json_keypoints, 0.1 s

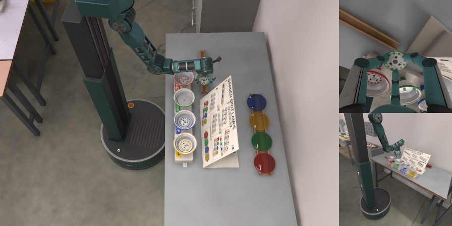R 473 65 142, 4 -1 -100, 17 -99 2, 43, tips 0 -26 152, 26 15 153, -29 17 152. Base. Camera 510 -1019 1741, -11 46 -88, 98 18 -3
{"arm": {"points": [468.0, 66.3, 261.4, 467.7, 96.3, 141.0, 478.4, 34.0, 142.1], "thumb": [0.0, -26.2, 152.4], "index": [26.3, 15.2, 153.0], "middle": [-28.7, 16.6, 152.4]}, "base": [0.0, 0.0, 0.000]}

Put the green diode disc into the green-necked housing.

{"arm": {"points": [443.8, 33.9, 289.4, 450.8, 56.6, 169.3, 445.5, 8.3, 169.7], "thumb": [0.0, -16.0, 148.1], "index": [11.5, 6.3, 147.1], "middle": [-14.9, 8.7, 147.3]}, "base": [0.2, 0.0, 0.000]}
